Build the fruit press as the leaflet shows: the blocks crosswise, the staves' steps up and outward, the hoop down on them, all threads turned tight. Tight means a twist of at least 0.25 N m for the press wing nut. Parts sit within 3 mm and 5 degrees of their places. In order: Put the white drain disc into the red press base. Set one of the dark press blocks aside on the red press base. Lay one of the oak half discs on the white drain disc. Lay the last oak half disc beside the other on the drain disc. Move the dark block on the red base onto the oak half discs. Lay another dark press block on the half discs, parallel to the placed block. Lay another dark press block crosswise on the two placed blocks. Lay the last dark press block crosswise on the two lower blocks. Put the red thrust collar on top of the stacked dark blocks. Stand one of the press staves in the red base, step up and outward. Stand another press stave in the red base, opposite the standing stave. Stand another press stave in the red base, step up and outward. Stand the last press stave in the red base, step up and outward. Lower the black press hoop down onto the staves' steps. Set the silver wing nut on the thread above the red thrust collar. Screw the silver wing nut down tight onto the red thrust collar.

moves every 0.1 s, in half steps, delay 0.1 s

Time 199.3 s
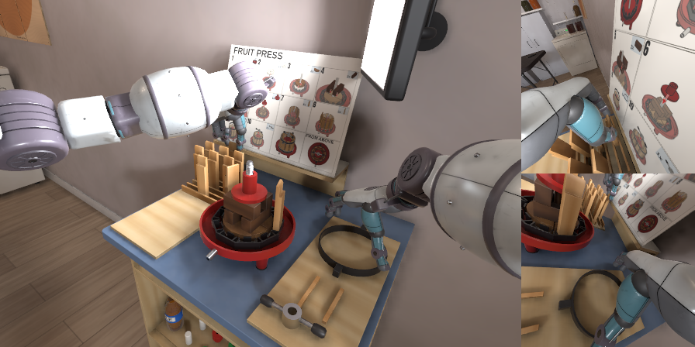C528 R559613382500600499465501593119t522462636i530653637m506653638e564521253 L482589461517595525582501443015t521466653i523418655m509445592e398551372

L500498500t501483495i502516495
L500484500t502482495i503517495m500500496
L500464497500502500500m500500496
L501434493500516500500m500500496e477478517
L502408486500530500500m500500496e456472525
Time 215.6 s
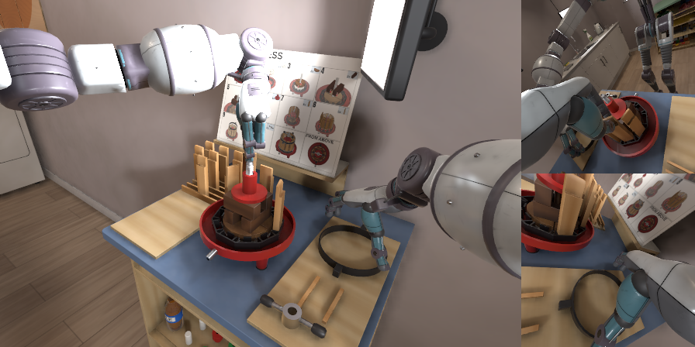C528 R559613382500600499465501593119t522462636i530653637m506653638e564521253 L498573406502599490480510597000t522453653i525431655m509444579e402527383

hold
L500502500
L501504499
L501506499
L500506500
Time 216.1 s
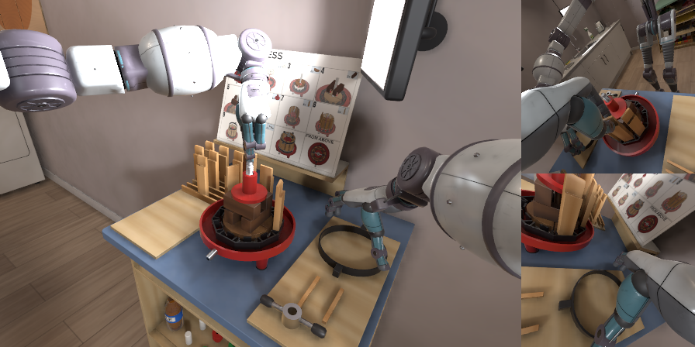C528 R559613382500600499465501593119t522462636i530653637m506653638e564521253 L498574406502600490479510597000t522453653i525431655m509444579e401528383

L500508500
L500510500
L500510500
L500508500
hold
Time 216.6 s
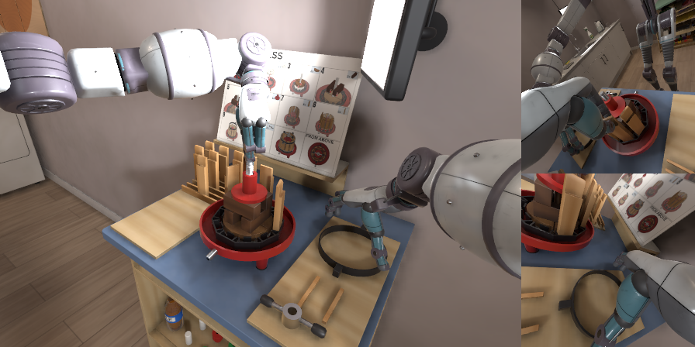C528 R559613382500600499465501593119t522462636i530653637m506653638e564521253 L498576406502600490479510597000t522453653i525431655m509444579e402529383

hold
hold
L500508500
L500516500
L500520500
L500516500t503487496i502513495
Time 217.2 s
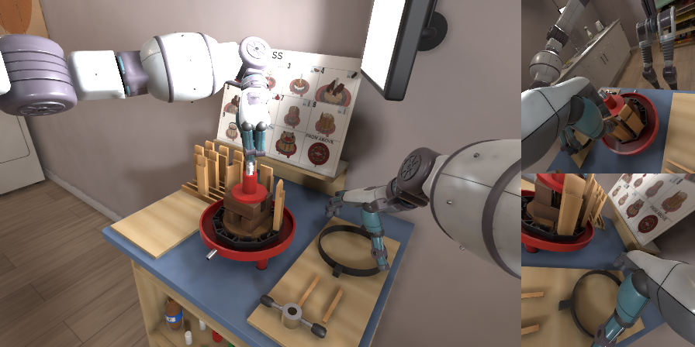C528 R559613382500600499465501593119t522462636i530653637m506653638e564521253 L498579406502600490479510597000t522453653i525430655m509444579e402530382

L500510500t501496499i501504499
Lt500501500i500499500
hold
Lt500501500
Li500499500
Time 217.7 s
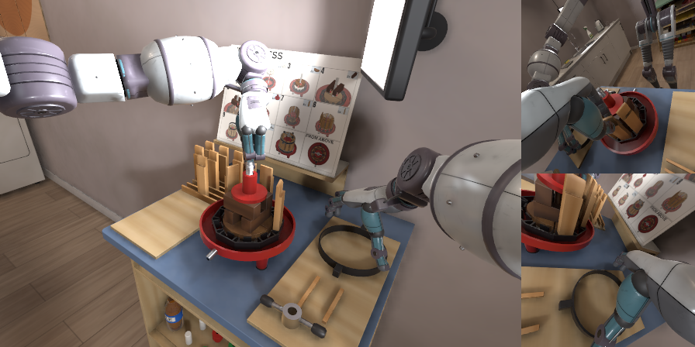C528 R559613382500600499465501593119t522462636i530653637m506653638e564521253 L498580406502600490479510597000t522455653i525429655m509444579e402530382

Lt500503500i499497500
Lt500506500i499494500m500501503
Lm500500505
Lm500501510
L499498501i500499500
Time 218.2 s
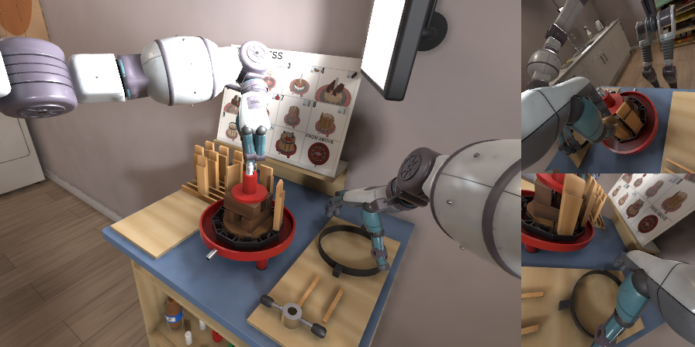C528 R559613382500600499465501593119t522462636i530653637m506653638e564521253 L498580406502600490479510597006t521461653i524422655m509446586e402530382

L499486501m500499505
L493472505500504500500t500502500i500499500m500500503
L471464520500516497500m500500503e492470512
L448468536500530494500t500501500e484448521
L427488556498540493500m500500502e484434523
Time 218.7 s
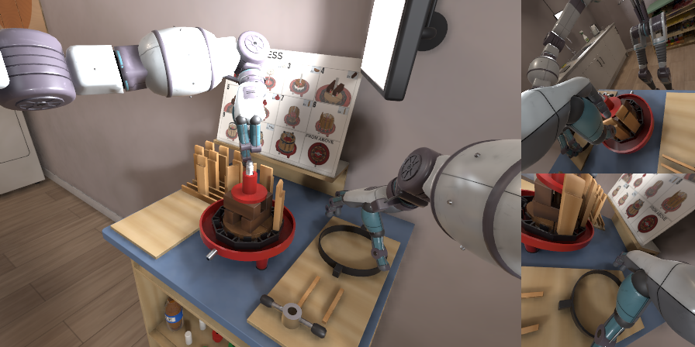C528 R559613382500600499465501593119t522462636i530653637m506653638e564521253 L492573410503599490491510599009t521462653i524422655m509446591e400524385

L417516567497544494500e491436522
L415532572497546494500e501446514
L420534573500544494500e509464508
L428530567500540494500e514466502
L437530557501534496500e520466502
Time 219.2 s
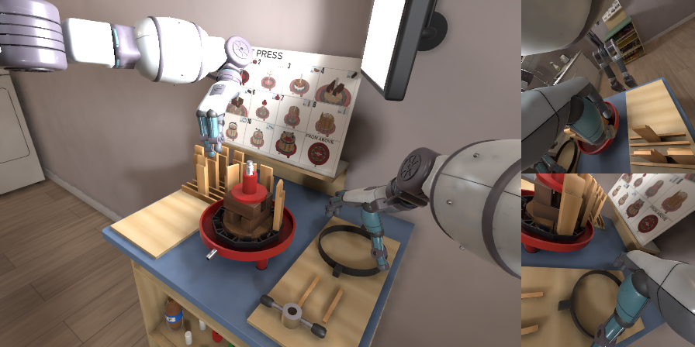C528 R559613382500600499465501593119t522462636i530653637m506653638e564521253 L471580428506599486531512594008t521462653i524422655m509446593e400511388

L454522542501524499500e517472502
L473512527501514499500e513482501
L489508512501508501500
hold
L501502499
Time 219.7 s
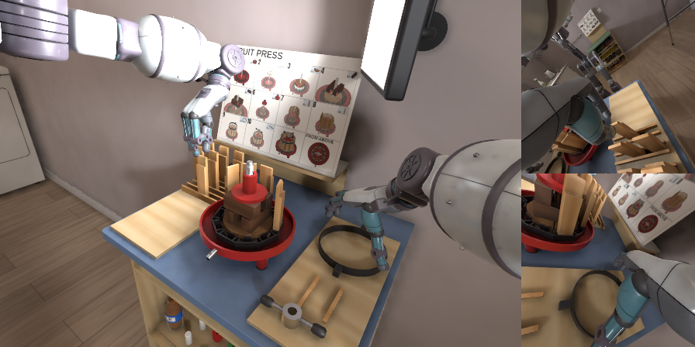C528 R559613382500600499465501593119t522462636i530653637m506653638e564521253 L464583435506599485543511590008t521462653i524422655m509446593e403507388

hold
hold
hold
hold
L501514499
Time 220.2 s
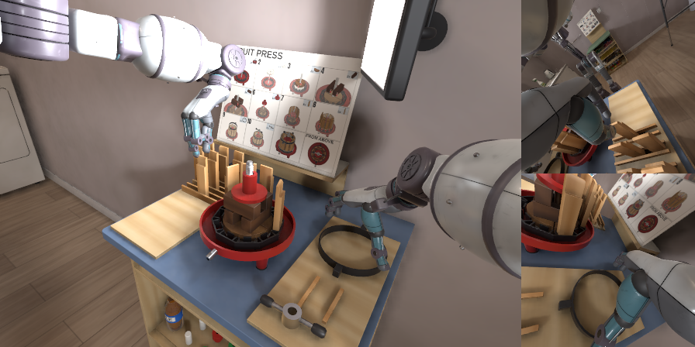C528 R559613382500600499465501593119t522462636i530653637m506653638e564521253 L464583435505599486543511590008t521462653i524422655m509446593e403507388

L501526499
L501532499500502500500
L501526501t500499500i500502500
L500516500t500495500i500506500
hold
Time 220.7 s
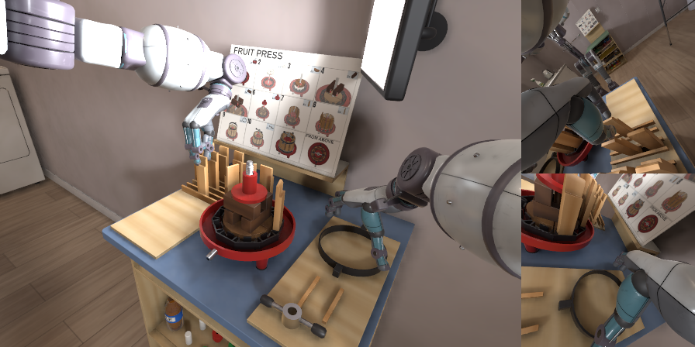C528 R559613382500600499465501593119t522462636i530653637m506653638e564521253 L464590434505599485544511589006t522461653i524424655m509446593e405511387

Lt500496500i501506500
Lt500496500i501506500
Lt500496500i501506500
Lt500496500i501506500
Lt500497499i500505498
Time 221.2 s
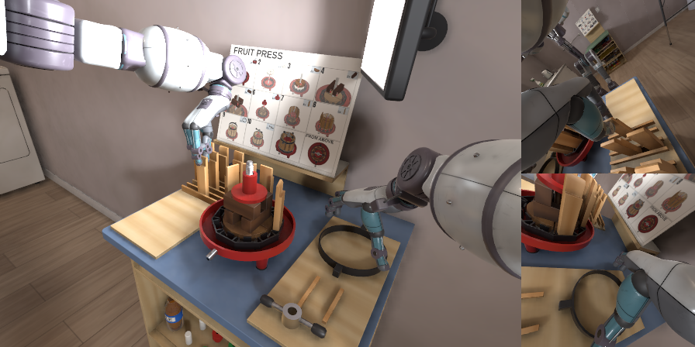C528 R559613382500600499465501593119t522462636i530653637m506653638e563521253 L464590434505599486544511589000t522456654i525431656m509446593e405511387

Lt501491496i502511495m500500497
Lt502484494i503517493m500501496
L501498501t502483494i503517493
L500486500m500500496
L503470497500498500500m500500496
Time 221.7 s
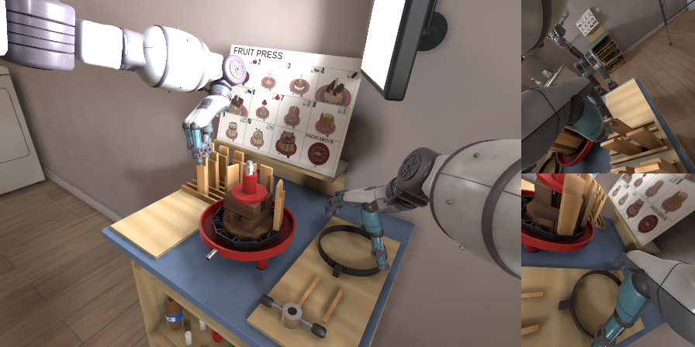C528 R559613382500600499465501593119t522462636i530653637m506653638e564521253 L464589434505599486544511589000t521455653i525433655m509446588e405510387

L515452495503484500500m500500496
L531440490503468500500i503516494m500500496e474470511
L543436485503456500500
L553438481504448498500m500500496
L557440479504444498500
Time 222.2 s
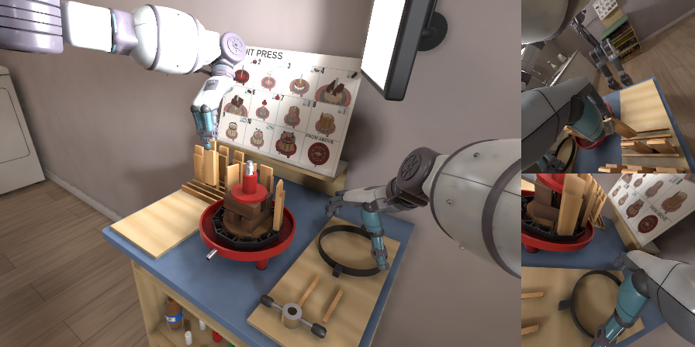C528 R559613382499600499465501593119t522462636i530653637m506653638e564521253 L475572431508599493510507599000t521455652i525432655m509446581e397504390

L557440479504442498500m500499497e452478511
L557444479504442498500e451476509
L558446478504442498500e452480508
L561452475503442497500e456484506
L564456474503442497500e461482505
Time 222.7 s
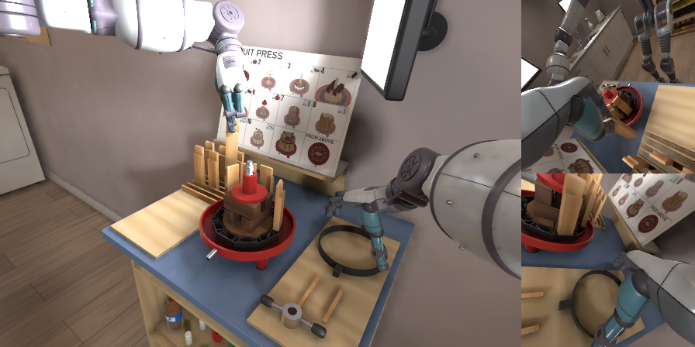C528 R559613382499600499464501593119t522462636i530653637m506653638e564521253 L489559426509600502462502593000t521455652i525432655m509445579e386498392

L565462473503442497500e466482504
L567468469503442497500e473484503
L568472467503442497500e479482502
L569478466503442497500e487476502
L570492461500442497500e496478502
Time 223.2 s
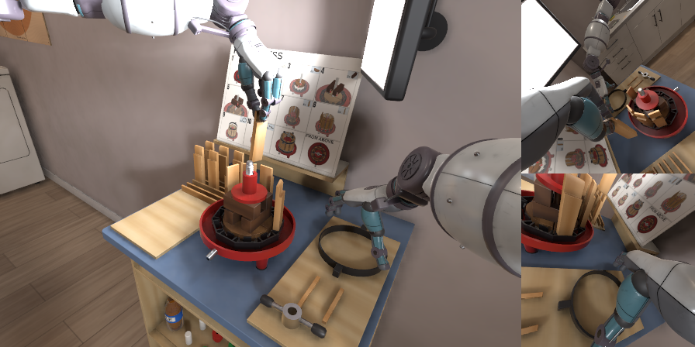C528 R559613382499600499464501593119t522462636i530653637m506653638e564521253 L509551417505599509417499556000t521455652i525432655m509445579e381492393

L569498460500442497500e503474500
L559506459501442496500e500468500
L545514457503442494500
L526522459501446493500
L514522461501450493500
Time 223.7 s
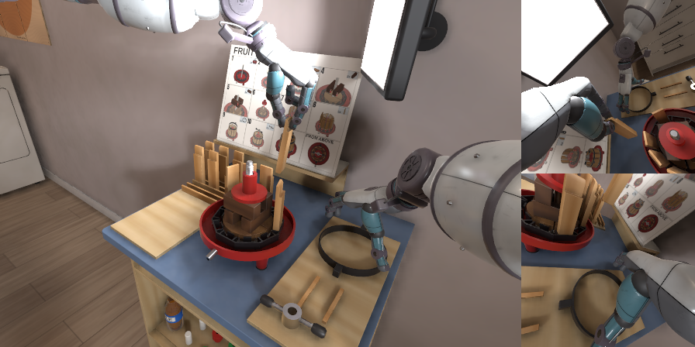C528 R559613382499600499465501593119t522462636i530653637m506653638e564521253 L521554407502599511401501511000t521455652i525432655m509445579e382484393

L503530462501450493500e486516501
L495536461501448493500e483556501
L486546462501448493500t503484495m500499499e483562501
L479544464502450491500
L475546469504460493500
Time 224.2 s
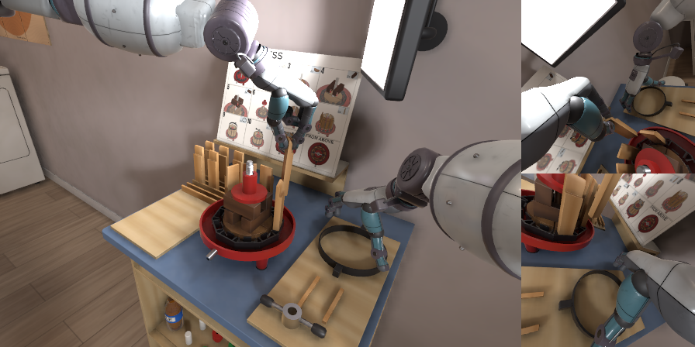C528 R559613382500600499465501593119t522462636i530653637m506653638e564521253 L518563397502599513407507464000t522454653i525432655m509444578e378494393

L478546477503474494500
L485542487501486499500
L491532495
L499516499
hold
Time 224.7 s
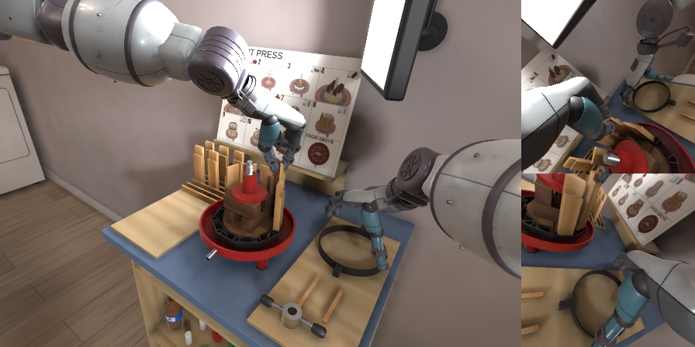C528 R559613382500600499465501593119t522462636i530653637m506653638e564521253 L515572394503599515412510453000t522454653i525432655m509444578e377500393

hold
L499500499
hold
hold
L500502500501498499500
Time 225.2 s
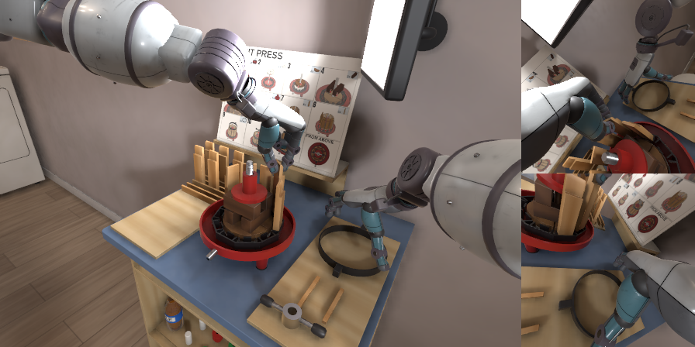C528 R559613382500600499465501593119t522462636i530653637m506653638e564521253 L514573394503599515412509453000t522454653i525432655m509444578e377500393

L501502499503496500500
L501502499503496500500
Le503494500
L500502500
L500502500
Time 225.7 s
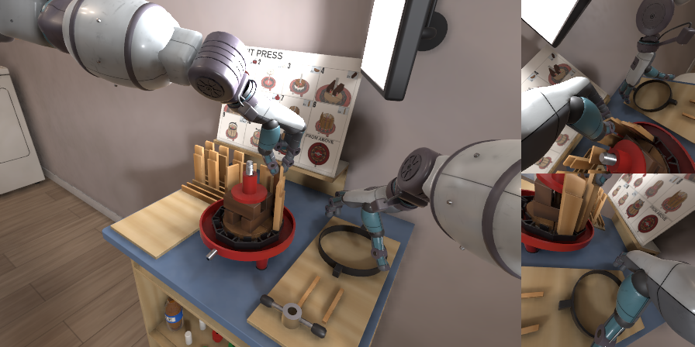C528 R559613382500600499465501593119t522462636i530653637m506653638e563521253 L515573394503599516413511451000t522454653i525432655m509444578e377500393

L499506499t504484495
L500506500
L499506501
L500508500
L500510500
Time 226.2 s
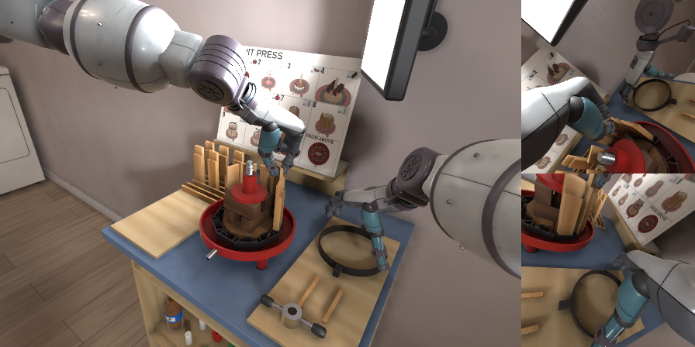C528 R559613382500600499465501593119t522462636i530653637m506653638e563521253 L515575394503599516413511451000t522454653i525432655m509444578e377501392

L500508500
hold
hold
hold
L500508500
L500516500
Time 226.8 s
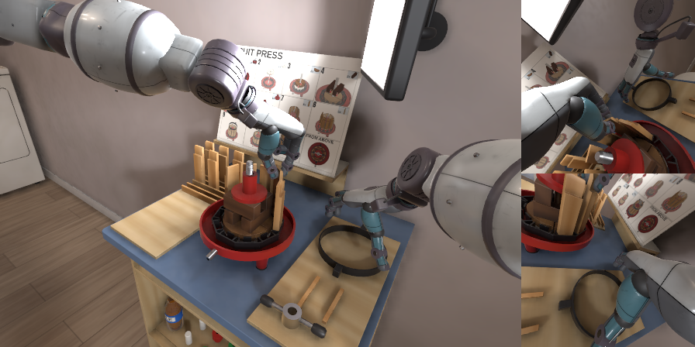C528 R559613382500600499465501593119t522462636i530653637m506653638e563521253 L515576394503599516413511451000t522454653i525432655m509444578e377502392

L500520500499502501500
L501518501t503488496i502512495
L501510501t501496499i500504499
Lt500501500i500499500
hold
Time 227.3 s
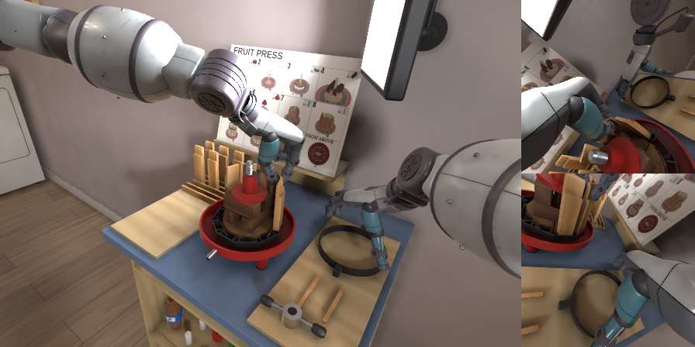C528 R559613382500600499465501593119t522462636i530653637m506653638e563521253 L515580394503599516413510452000t522455653i525431655m509444578e378504392

Lt500501500
Li500499500
Lt501503500i500497500
Lt501506500i499492500m500501504
Lt500506500m500502509
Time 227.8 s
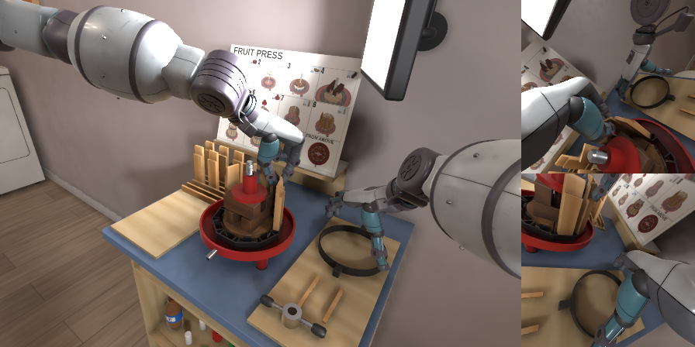C528 R559613382500600499465501593119t522462636i530653637m506653638e563521253 L515580394502599516413510452005t522460653i525425655m509445581e378504392

Lt499503500i498496500m500502509
L499498501t499499500i499499500m500500507
L499486501m500500506
L496472507499498499500t500500501i500499500m500500503e494482503
L484462532497488497500m500500503e480478504
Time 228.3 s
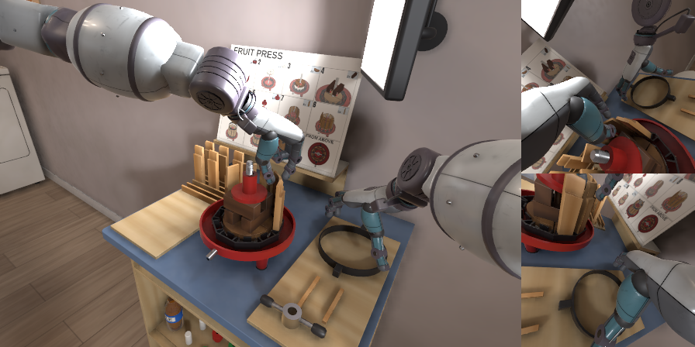C528 R559613382500600499465501593119t522462636i530653637m506653638e564521253 L514577395503599515413510451006t521461653i524422655m509446591e377502392

L472462561494478495500t500501500e468482503
L461472584491472492500e459490500
L455488600490470491500e456498498
L452510605490470493500e460508496
L454524604490472493500e469514496
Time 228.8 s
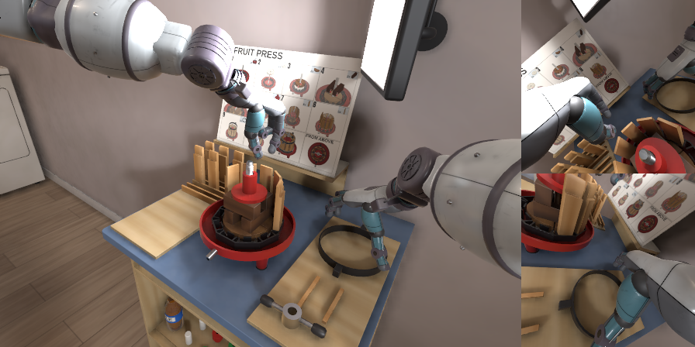C528 R559613382500600499465501593119t522462636i530653637m506653638e563521253 L503573420506600507431510429008t521462653i524422655m509446592e367501392

L452534600491470492500e471518496
L449538594491468492500e473520494
L449536583491468492500e477520495
L452532570491470492500e480518495
L467524548495478493500e487514496
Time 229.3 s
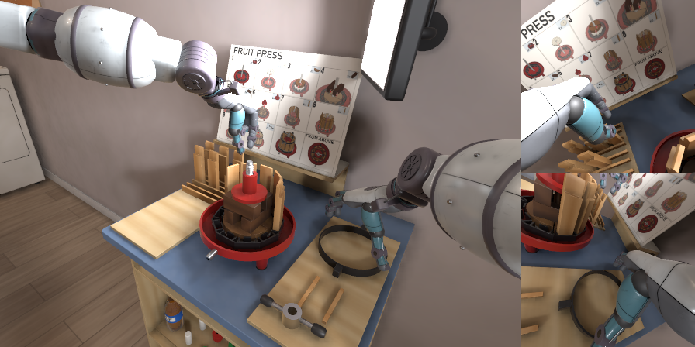C528 R559613382500600499465501593119t522462636i530653637m506653638e564521253 L490582442513599500454506411008t521462653i524422655m509446592e360506391

L480514528498486496500
L491506513499492499500
hold
hold
hold
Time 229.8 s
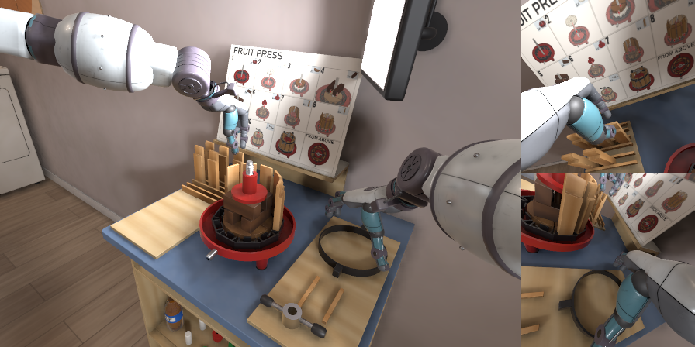C528 R559613382500600499465501593119t522462636i530653637m506653638e563521253 L488583445514599500459506409008t521462653i524422655m509446592e359507391

L500514500
L500526500
L500532500
L501526501t500498500i500503500
L501516501t500495500i500506500
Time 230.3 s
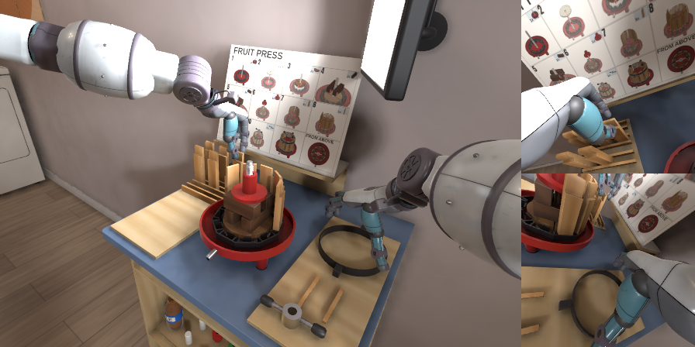C528 R559613382500600499465501593119t522462636i530653637m506653638e563521253 L488590445514599500458506409006t521461653i524423655m509446592e360509390

hold
Lt500496500i501506500
L499500499t500496500i501506500
Lt500496500i501506500
Lt500498500
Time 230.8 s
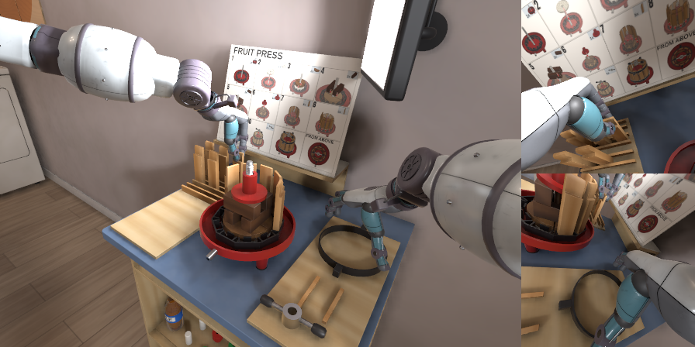C528 R559613382500600499465501593119t522462636i530653637m506653638e563521253 L488590445514599500458506409000t522456654i524430656m509446592e360510390

Lt500494498i501508497m500500499
Lt501488496i502514495m500500496
Lt502482493i503518492
L500498500t502483494i503517493m500500496
L500484500t502482494i503518493m500500496
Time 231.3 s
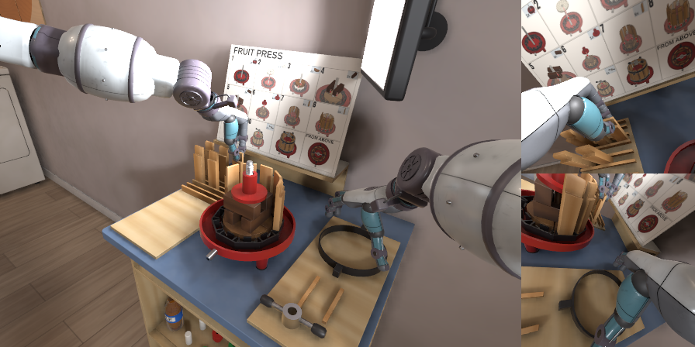C528 R559613382500600499465501593119t522462636i530653637m506653638e563521253 L488590445514599500458506409000t521455653i525432655m509446588e360510390

L501464499m500500496e497480503
L505434486500494500500m500500496e496468504
L510410471500488500500e497462506
L514396456499482501500m500500496e505462507
L517390445499478501500e515460508
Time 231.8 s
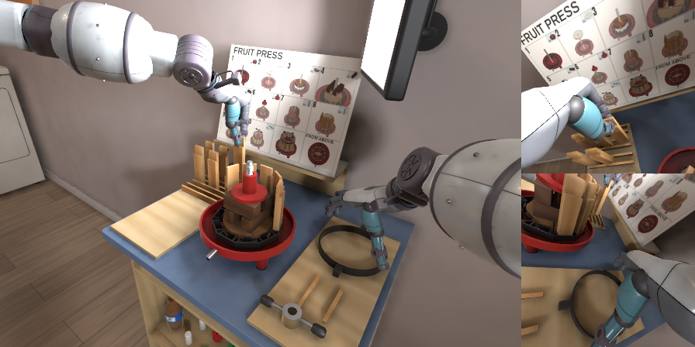C528 R559613382500600499464501593119t522462636i530653637m506653638e564521253 L491568438514599502468506405000t521454653i525432655m509446582e360502391

L524392432499474501500e530460509
L529402421499470501500m500499498e547462508
L536414411500466503500e567468507
L540424403500462503500e585470505
L545444392497458503500e602478501
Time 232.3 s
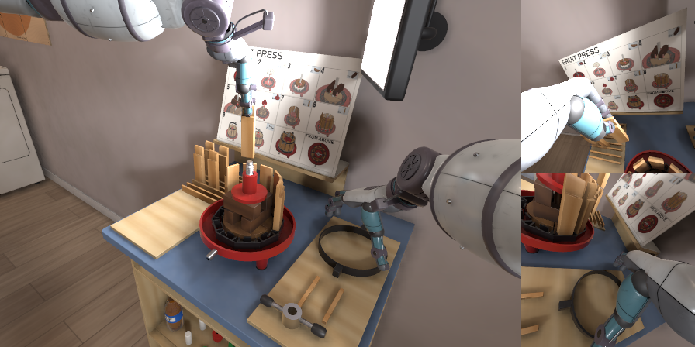C528 R559613382500600499465501593119t522462636i530653637m506653638e564521253 L498546418514599505495506400000t521454653i525432655m509445579e373493393

L547456386499456501500e617486496
L550472380500456503500e628482490
L550488377499454504500e636450481
L550504377499450504500e642422470
L544520383500448503500e640418457
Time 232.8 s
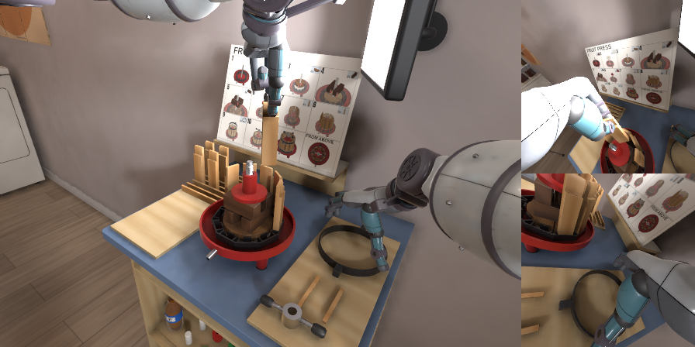C528 R559613382500600499465501593119t522462636i530653637m506653638e564521253 L512540383510599511541506409000t521454653i525432655m509445579e405482389

L528558401500446503500e624438453
L510588430497446503500e603456456
L489604471497456503500e568470467
L475602504499470501500e539474478
L473586518499482501500e519482488
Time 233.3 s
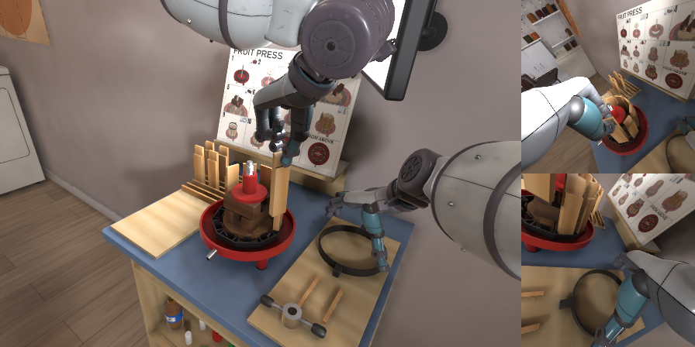C528 R560613382499600499465501593119t522462636i530653637m506653638e564521253 L511562372505599514571506430000t521454653i525432655m509445579e428471380

L480564516497492500500e508504497
L491540510
L497522503500500500500
L499512499
L499504499
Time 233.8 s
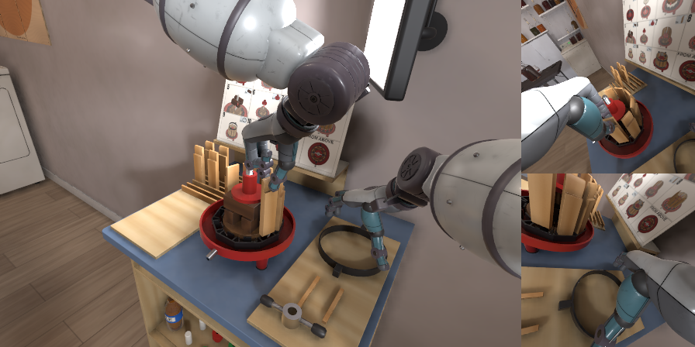C528 R559613382500600499465501593119t522462636i530653637m506653638e564521253 L509572375504599513573506432000t521454653i525432655m509445579e429473379

hold
hold
L500500500
hold
L501500501500498500500
L503502500500496500500
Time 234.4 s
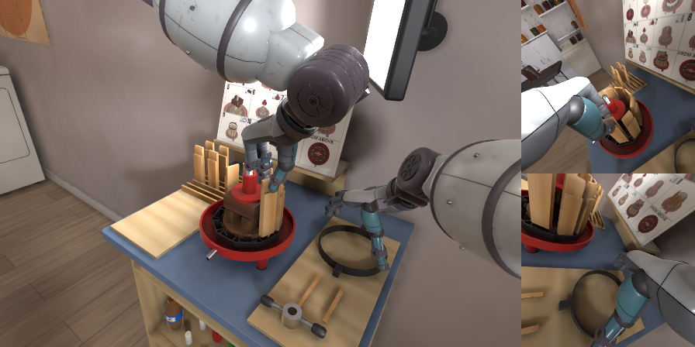C528 R559613382500600499465501593119t522462636i530653637m506653638e564521253 L509572375504599513574506433000t521454653i525432655m509445579e429473379

L503502500
L501502501
L500502500
L500506500t503483494m500499499
L500508500
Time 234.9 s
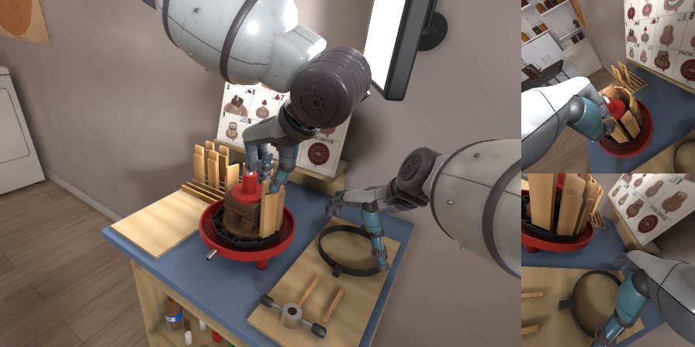C528 R559613382500600499465501593119t522462636i530653637m506653638e564521253 L509574375504599513574506433000t521454653i525432655m509444579e430474379

L500508500
L500508500
L500508500
L500506500
hold
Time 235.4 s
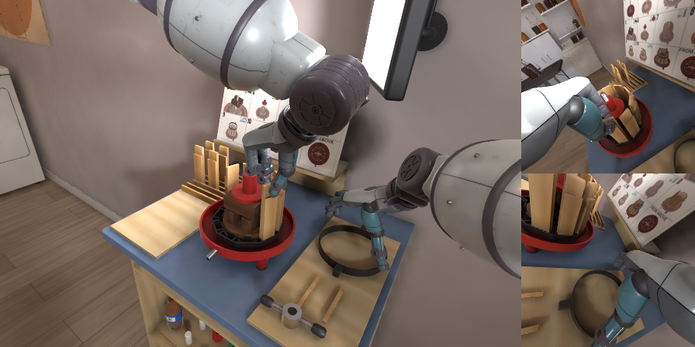C528 R559613382500600499465501593119t522462636i530653637m506653638e564521253 L509575375504599513574506433000t521454653i525432655m509444578e430475379

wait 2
L499508499
L497516500
L499520501499500499500
L500518500t503487496i503514495
L500510500t501496499i501505499
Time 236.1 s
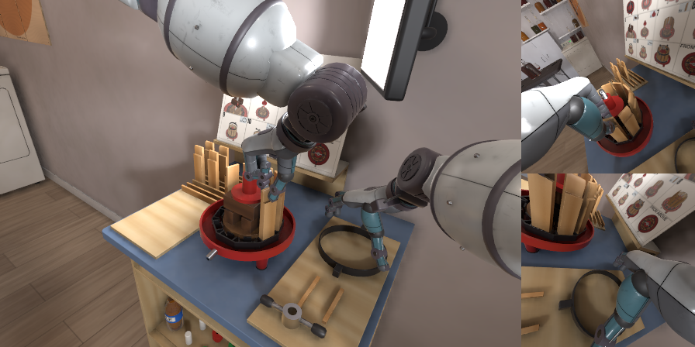C528 R559613382500600499465501593119t522462636i530653637m506653638e564521253 L509579375504599513574505433000t522454653i525432655m509444578e430478380

Lt500501500i500499500
hold
Lt500501500
Li500499500
Lt500503500i499497500
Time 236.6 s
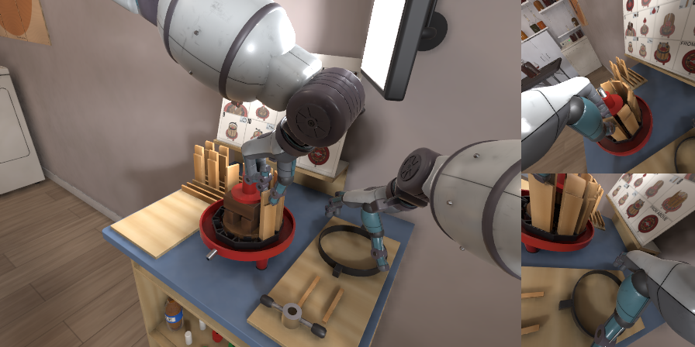C528 R559613382500600499465501593119t522462636i530653637m506653638e564521253 L509580375504599513574505433000t521457653i525430655m509444578e430478380

Lt500506500i499492499m500502503
Lt500506500m500500505
Lt500503500i499495500m500501506
L500498500t500499500m500503507
L500486503m500502506e499484499
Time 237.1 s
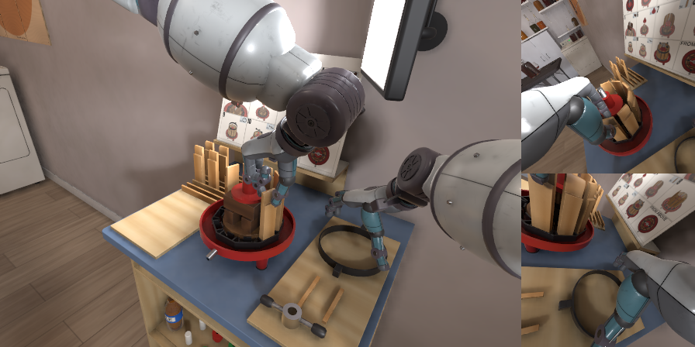C528 R559613382500600499465501593119t522462636i530653637m506653638e564521253 L509580375504599513574505433008t521462653i523422655m509446585e430478380

L500470508500504500500t500501500i500499500m500501505
L504454531501518499500t500501500
L504450558501532499500m500500503
L490456585500544500500m500499502e433452523
L473472600500550500500m500499502e409456528
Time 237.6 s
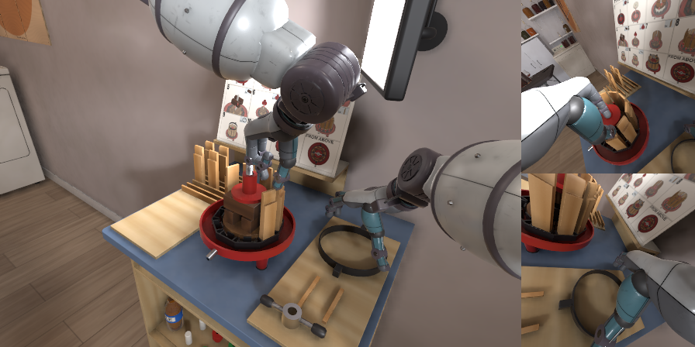C528 R559613382499600499465501593119t522462636i530653637m506653638e564521253 L510570384507599512562505422008t521462653i523421655m509447591e421468382

L455490605501548499500e392472532
L442506602501544499500e384486532
L435520598500544500500e381498529
L433524594500544500500e368524529
L432524592500546497500e359540523
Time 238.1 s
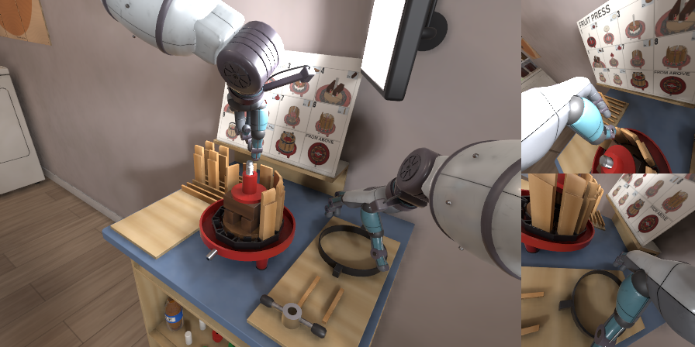C528 R559614382499600499464501593119t522462636i530653637m506653638e564521253 L496570411510599508523506403008t521462653i523421655m509446592e391466390

L429532592500548497500e356552515
L425536591501550499500e362554506
L426538587501550499500e375538497
L434538578500548497500e393540492
L445534566500544497500e412542490
